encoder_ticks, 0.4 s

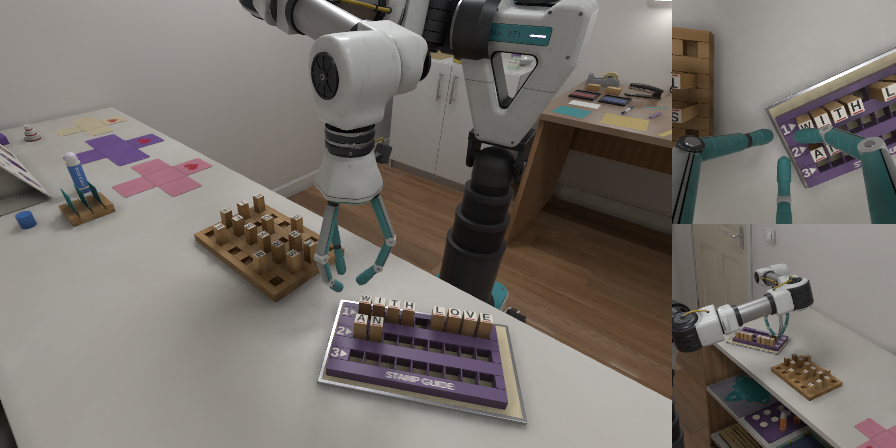R joints 109 25 -106 102 100 -77 13, 597 -29 92, 1 1 -100, 49 87 1, 27, tips 0 -20 200, 17 10 200, -17 10 200. Torso joints 286. Base. Camera 950 221 477, -66 -51 -56, -61 79 0
3291,2337,844,3211,3186,1168,2200,27,0,-20,200,17,10,200,-17,10,200,286,0,0,2048

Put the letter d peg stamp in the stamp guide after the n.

3318,2518,817,3346,3165,1157,2040,27,0,-20,200,17,10,200,-17,9,200,286,0,0,2048
